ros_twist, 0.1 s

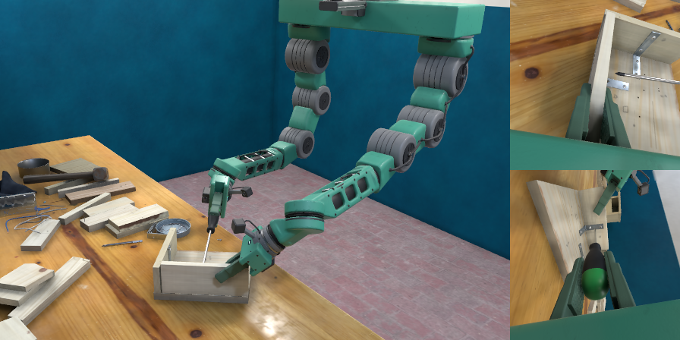R 604 -54 89, 76 63 -17, 5 20 98, 27. L 749 117 61, 50 -58 -64, -76 -65 0, 14. Base. Camera 1410 844 692, -68 -64 -36, -69 73 2

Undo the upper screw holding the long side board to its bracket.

right_twist: {linear: {x: 0.003, y: -0.001, z: 0.007}, angular: {x: 1.60, y: 1.25, z: -0.26}}
right_gripper: {position: 0.001}
left_twist: {linear: {x: 0.000, y: 0.000, z: 0.000}, angular: {x: 0.00, y: 0.00, z: 0.00}}
left_gripper: {position: 0.000}
cmd_vel: {linear: {x: 0.000, y: 0.000}, angular: {z: 0.00}}
